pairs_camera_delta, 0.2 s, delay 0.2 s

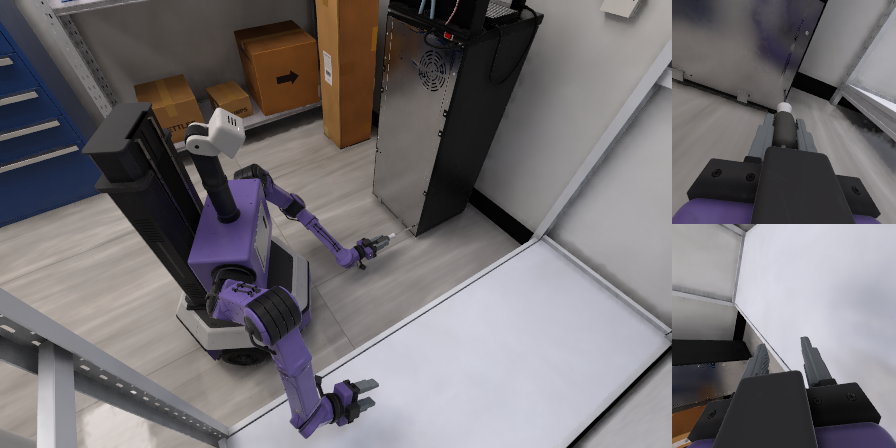R 99 480 913, 80 4 60, -16 98 14, 47. L 223 78 1510, 86 -37 36, 51 51 -69, 29. Base. Camera 1312, -3 -65 -76

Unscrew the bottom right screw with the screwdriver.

R: position x=+0 y=+0 z=+0 | L: position x=+4 y=-2 z=+1 rotation rx=+36.2 ry=-15.3 rz=+14.9 grip=-10 | base forward=+0 left=+0 turn_left=+0.0
